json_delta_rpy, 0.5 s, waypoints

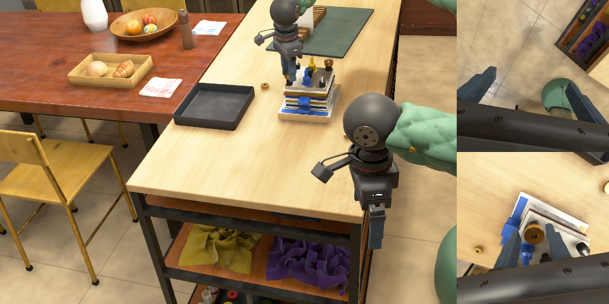R 765 -194 146, 0 0 -100, 33 -94 0, 40. L 693 560 260, 0 0 -100, 0 -100 0, 110. Base. Camera 859 1207 927, 8 -80 -60, -99 0 -13

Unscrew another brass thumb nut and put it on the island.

{"right": {"position": {"x": -0.5, "y": -1.2, "z": 0.6}, "rotation": {"roll": 0.1, "pitch": -0.1, "yaw": -0.3}, "grip": 0.00}, "left": {"position": {"x": -0.8, "y": -1.0, "z": 1.2}}, "base": {"forward": 0.0, "left": 0.2, "turn_left": 0.0}}
